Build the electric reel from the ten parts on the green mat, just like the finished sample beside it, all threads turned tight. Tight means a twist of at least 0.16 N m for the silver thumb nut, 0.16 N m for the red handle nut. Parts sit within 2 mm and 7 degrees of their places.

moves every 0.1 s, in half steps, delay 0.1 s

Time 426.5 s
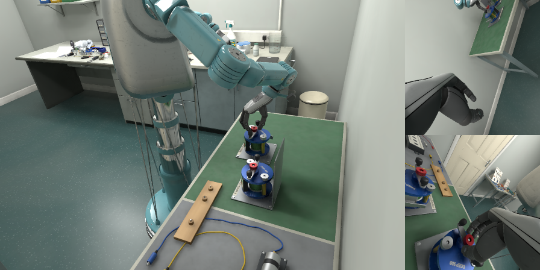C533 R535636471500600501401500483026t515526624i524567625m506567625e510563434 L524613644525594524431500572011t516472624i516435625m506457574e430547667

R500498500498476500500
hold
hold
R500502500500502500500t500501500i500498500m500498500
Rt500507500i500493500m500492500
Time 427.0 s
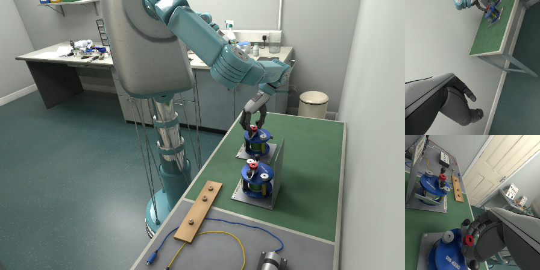C533 R535636471500600500407500464027t515526624i524567625m507568625e512563436 L524613644525594524431500572011t516472624i516435625m506457574e430547667

R498502500500504500500i500494500m500494500
R498500500500506500500t501506499i499498499m499497499
R500500500500510500500t502516495i498495498m499494497
R500502500500520500500t503525490i498490496m499490495
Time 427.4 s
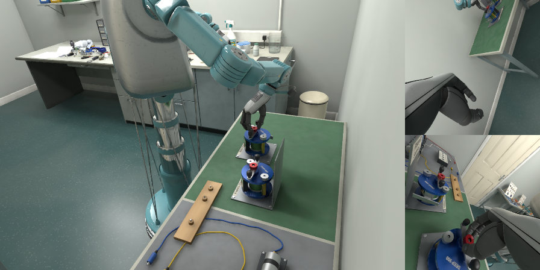C533 R535636471500600500406500466018t515529624i524562625m507563625e512563436 L524613644525594524431500572011t516472624i516435625m506457574e430547667

R498502500500544500500e493492487
R498500498502568500500t503524491i498488496m500489495
R498500498502582500500
R498500500500578500500
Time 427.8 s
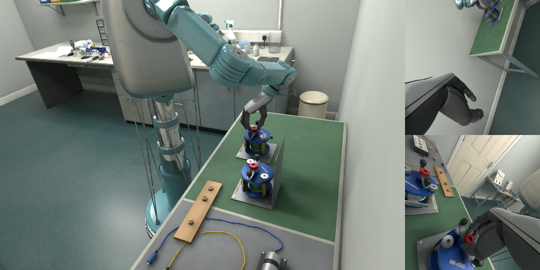C533 R535636471500600500400500496015t514532623i524562624m506562624e510562434 L524613644525594524431500572011t516472624i516435625m506457574e430547667

R498500500500550500500m499489496
R500500502
R500500502
Rt508524491i498490497
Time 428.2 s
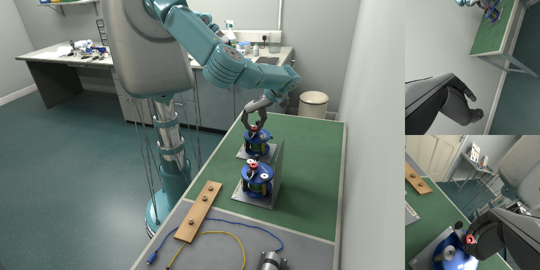C533 R535636470501600500405501533014t511532623i523561624m506563625e507561430 L524613644525594524431500572011t516472624i516435625m506457574e430547667

R500500502500504500500
R500500502500528500500
R500500502500554500500
R500500502502568500500
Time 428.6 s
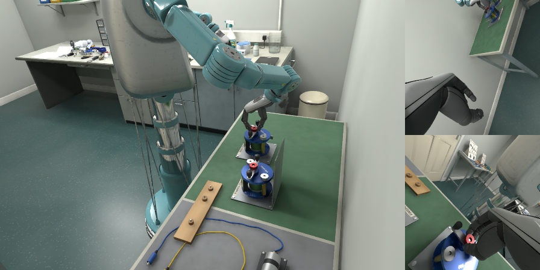C533 R535636471500600500408500540014t512532623i524561625m506562625e506560429 L524613644525594524431500572011t516472624i516435625m506457574e430547667

R500500502502566500500
R500500500500542500500t509524491
R500500500500516500500
hold
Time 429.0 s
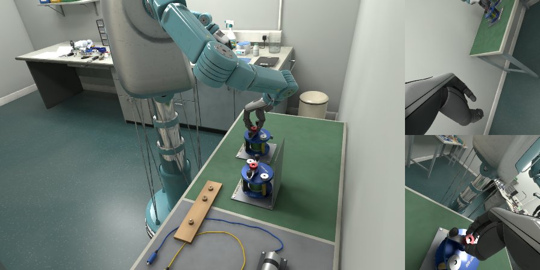C533 R535636471500600500433500574014t510532623i524561625m506561625e501557423 L524613644525594524431500572011t516472624i516435625m506457574e430547667

Rt511524491i498488496
hold
hold
R498500500500528500500
R498500500500558500500
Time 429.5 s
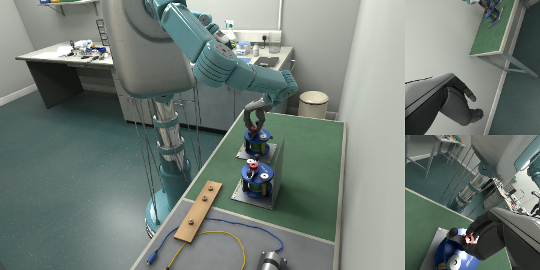C533 R535636471500600500435500576014t512532623i524562625m506561624e500557423 L524613644525594524431500572011t516472624i516435625m506457574e430547667

R498500498500570500500
R498500498500566500500t512524490i497487495m500492496
R496500498500544500500
hold
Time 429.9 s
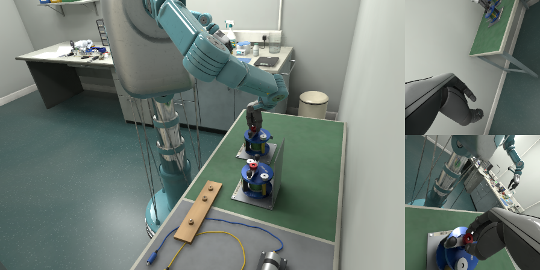C533 R536636471501600500476500597012t510534623i524563625m506559623e495550417 L524613644525594524431500572011t516472624i516435625m506457574e430547667

R494500499
Rt514522491i497484494m500494498
R498500500500500500500
hold
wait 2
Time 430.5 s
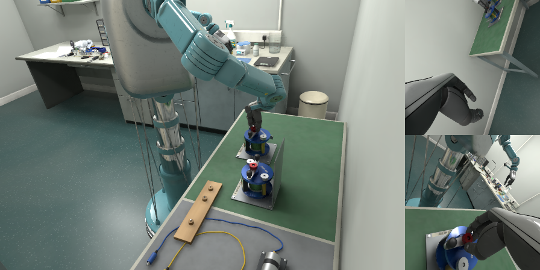C533 R536636471501600501479500598012t512534623i525563625m506558624e494549416 L524613644525594524431500572011t516472624i516435625m506457574e430547667

R494500499500498500500t511520493i497486495m499496498
R492500499500494502500t505508498i499494498m500499499
R490500499500484502500t499500500i501500500m500501500
R492500499500468502500t500499500i500501500m501502500
R492500499498438500500t500499500i500502500m500502500
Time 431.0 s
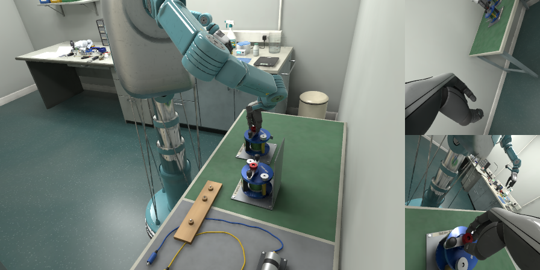C533 R536636471501600501474499596014t512533623i525564625m506559623e495550417 L524613644525594524431500572011t516472624i516435625m506457574e430547667

R494500499498408500500t501499500i499502500m500502500
R496500500498394500500t501497500i500504500m500503500
R500500500498392500500t502498499i500502500
R502500500498392500500t501498499
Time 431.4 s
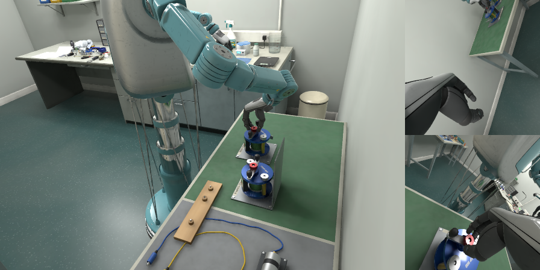C533 R535636471501600501425500566021t512529624i524567626m506563624e501558424 L524613644525594524431500572011t516472624i516435625m506457574e430547667

R502500500498390500500t500499499
R500500500500390500500m500501500
R500498502500400500500t501499501m500502501e533500530
R502498502498436500500t502499502i499500500m500503501
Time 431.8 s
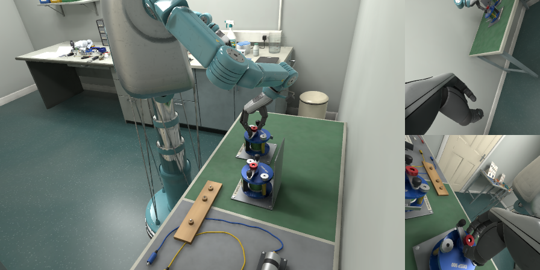C533 R535636471500600501400500492024t512527623i525568626m506564624e510563434 L524613644525594524431500572011t516472624i516435625m506457574e430547667

hold
Rt502500501
Rt501500500
Rt501503500i500497500m500498500
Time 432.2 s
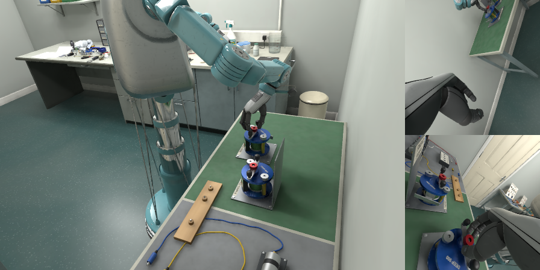C533 R535636471500600500407500464026t514526624i524568626m506567625e512563436 L524613644525594524431500572011t516472624i516435625m506457574e430547667

Rt500508500i500491500m500492500
R498502500t501503500i500497500m500499500
R498502500500502500500t501511497i499495498m500496498
R500502500500506500500t502520493i499492497m500493496
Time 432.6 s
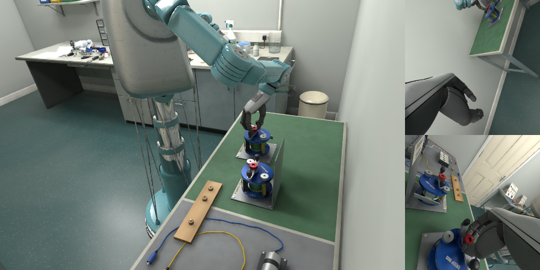C533 R535636471500600500407500464019t515529625i524563626m506564625e512563436 L524613644525594524431500572011t516472624i516435625m506457574e430547667

R500502500500512500500t503527490i498489496m499489496
R498500498500520500500t503525490i498489496
R498500498500544500500i498488496m499489496
R498500500502568500500t504525490
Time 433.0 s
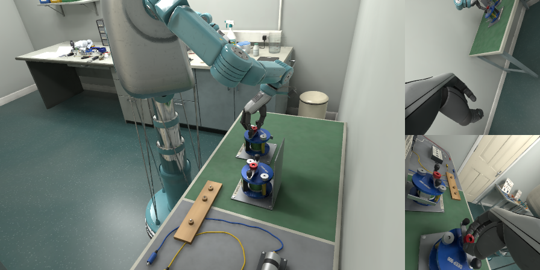C533 R535636471501600500403501476015t514532624i524562625m506562624e512563436 L524613644525594524431500572011t516472624i516435625m506457574e430547667

R498500500502580500500
R498500502502578500500t507525490m500488495
R498500502500552502500
Rt512524491
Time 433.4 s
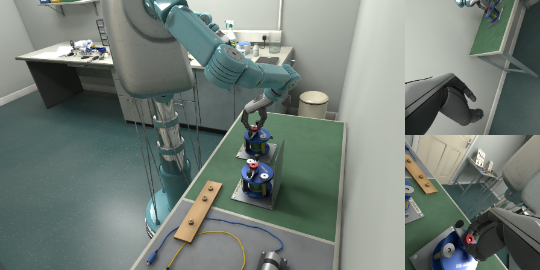C533 R535636471501600500404500529013t509533623i524561625m506562624e508561431 L524613644525594524431500572011t516472624i516435625m506457574e430547667

hold
hold
Rt510519494i498492497m500492497
R498500500500496500500t503507498i499497499m500498499
R498500500500494500500t500499500i500501500m500501500
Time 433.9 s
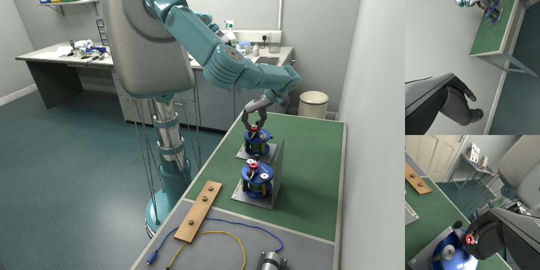C533 R535636471500600500405500532013t509533623i525561625m506561624e507561430 L524613644525594524431500572011t516472624i516435625m506457574e430547667

R498500500500490500500t500499500i500501500m500501500
R500500498500484498500t501499500i500502500m500502500
R500500498500476500500t501499500i500502500m500503500
R500500500500458500500t501497500i500504500m500504500
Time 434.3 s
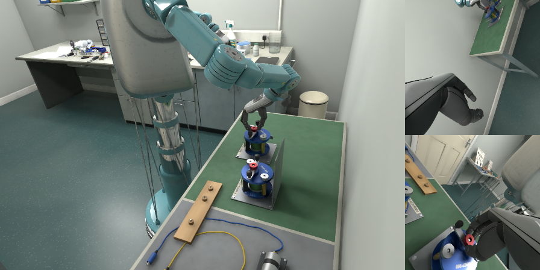C533 R535636471500600500403500522018t508530623i525563625m506564625e508561431 L524613644525594524431500572011t516472624i516435625m506457574e430547667

R500500500500444500500t501497500i500502500
R500500502500456500500m500501500
R502500500500478500500t502498500i500501500
R500500500t504499500m500501500
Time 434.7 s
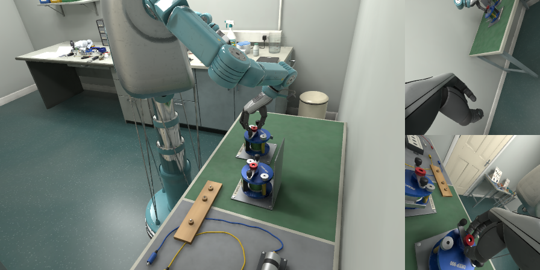C533 R535636471500600501400500491024t509527623i525566625m506567625e510563434 L524613644525594524431500572011t516472624i516435625m506457574e430547667

Rt504499501i499502501
Rt504499501
Rm501501501
Rt502503500i500497500m501499501
R500500498t501505500i500494500m500496501
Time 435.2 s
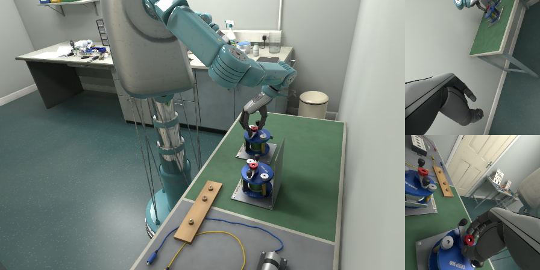C533 R535636471500600501401500490027t514526624i524568626m506568625e510563435 L524613644525594524431500572011t516472624i516435625m506457574e430547667

R500500496t501505500i500494500m500495500
R500500496t500504500i500494500m500494500
Rt500499500i500494500m500494500
R500500500500506500500i500493500m500499500
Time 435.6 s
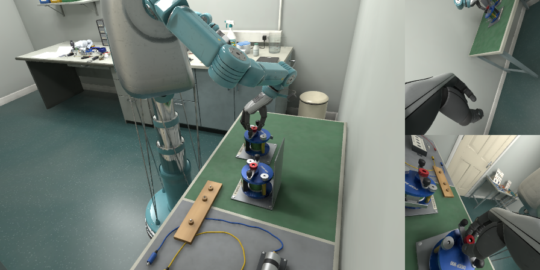C533 R535636470500600501401500490018t515529625i524562626m507564626e510563434 L524613644525594524431500572011t516472624i516435625m506457574e430547667

R502500500500516500500t502516495i499493497m499492496
R504500500500528500500t504532488i497487494m499486493
R504500500500536500500t506542479i496481490m499480489
R504500502500538500500t505533485i496485493m499482491
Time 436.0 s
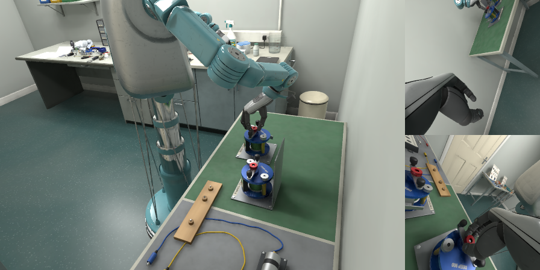C533 R535636470500600500400500501014t515531624i524558625m506563626e510562433 L524613644525594524431500572011t516472624i516435625m506457574e430547667

R502500502500536500500t505531486
R500498502500538498500t506528488i495489495
R501498506502536498500t507532485i497487494m499479489e490488483
R505498509502522498500t503533484i498487494m500477488
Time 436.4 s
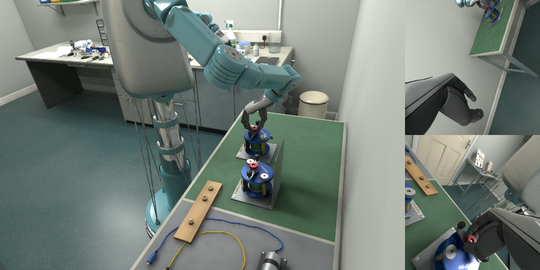C533 R535636469500600500404500528009t517535623i523555624m505564626e507561430 L524613643525594524431500572011t516472624i516435625m506457574e430547667

R509498511t498524486i498488495m500480490
Rt497519489i497484493m502480491
R513500506500502498500t496519488i496482492
R514500504t495520488i494481492m499480490
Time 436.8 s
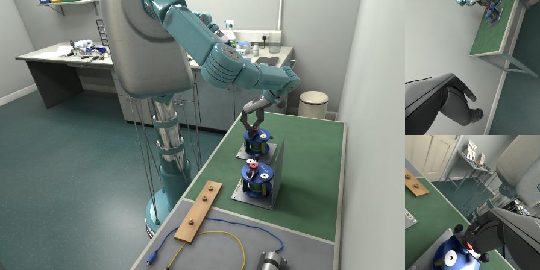C533 R533636470499600500407499537000t526550618i526555624m506559624e506560429 L524613644525594524431500572011t516472624i516435625m506457574e430547667

Rt494521488
R516498504t496520489i493481492m497480490
R515490506t495510495i499486494m502486493
R513480506t492490503i500500498m502499498
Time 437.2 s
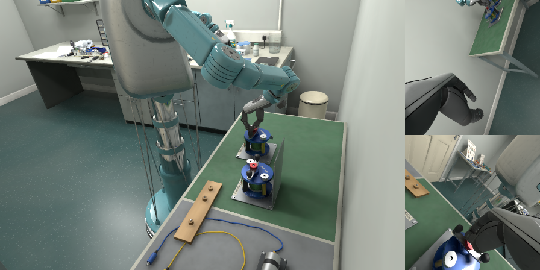C533 R533636470499600500407499537000t525551618i523557625m504558625e506560429 L524613644525594524431500572011t516472624i516435625m506457574e430547667

R514474502t490477506i498509500m500508500
R512474501t488474506i500510500m501509500
R504486500t494482504i500509501m501509501
Rm500504500
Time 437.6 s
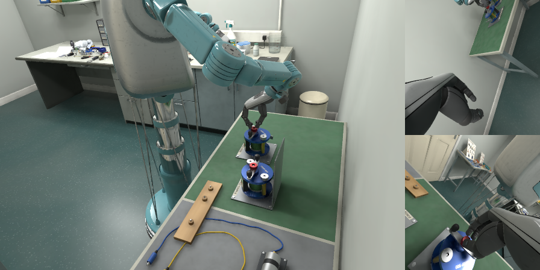C533 R535632471500600500407500538017t517533623i524564625m506565625e506558428 L524613644525594524431500572011t516472624i516435625m506457574e430547667

Rt500498500m500501500
Rm500499500
hold
Rm500499500
hold
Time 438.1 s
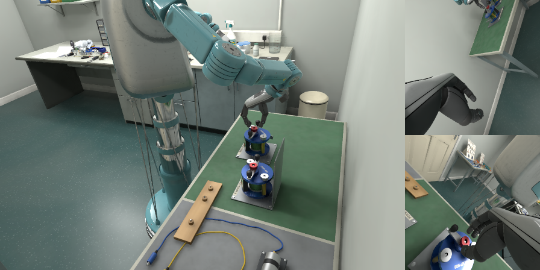C533 R535631470500600500407500538027t515526624i524568626m507568625e506558428 L524613644525594524431500572011t516472624i516435625m506457574e430547667

hold
R498508500
R498516502
R498518502
R500518502
R500516502
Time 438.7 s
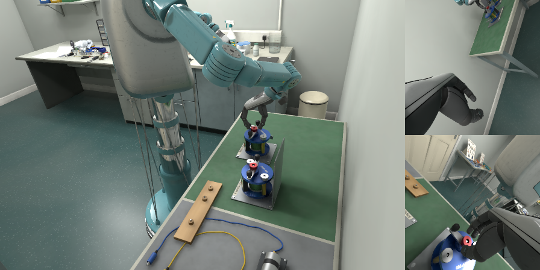C533 R535634471500600500407500538027t515526624i524568626m507568625e506559428 L524613644525594524431500572011t516472624i516435625m506457574e430547667

R500510500
R500504500
R500502500
hold
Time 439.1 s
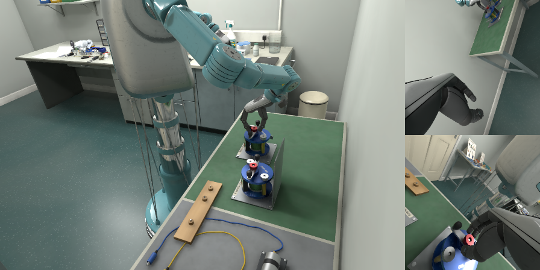C533 R535636471500600500407500538027t515526624i524568626m507568625e506560429 L524613644525594524431500572011t516472624i516435625m506457574e430547667

hold
R500500500500484500500
R500500500500466500500
R500500500500444500500
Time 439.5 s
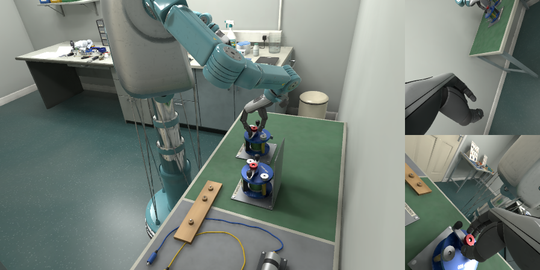C533 R535636471500600500405500530027t515526624i524568626m507568625e507561430 L524613644525594524431500572011t516472624i516435625m506457574e430547667

R500500500500430500500
R500500502500446500500
R500500500500474500500
hold
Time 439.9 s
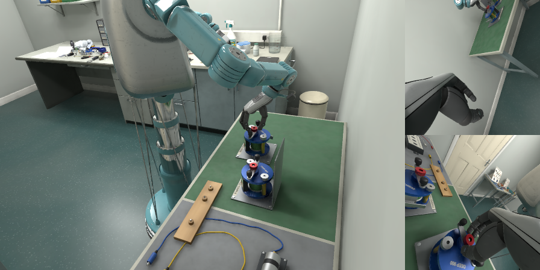C533 R535636471500600500400500491027t515526624i524568626m507568625e510562434 L524613644525594524431500572011t516472624i516435625m506457574e430547667

hold
hold
R500500498t500502500i500497500m500497500
R500500496t500504500i500495500m500495500
Ri500494500m500495500
